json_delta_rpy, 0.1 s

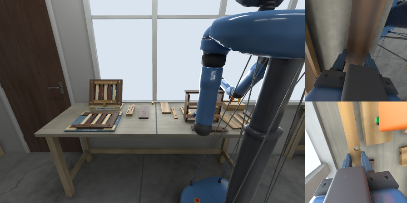R 564 -422 82, -6 -16 -98, -93 36 0, 31. L 260 46 14, -1 0 -100, -91 41 1, 56. Base. Camera -490 760 648, 86 -33 -38, -35 -93 0

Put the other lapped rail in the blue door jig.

{"right": {"position": {"x": 0.2, "y": -0.7, "z": 2.2}, "grip": 0.00}, "left": {"position": {"x": 0.1, "y": 0.0, "z": 1.6}, "rotation": {"roll": -0.2, "pitch": -0.2, "yaw": 0.0}, "grip": 0.49}}
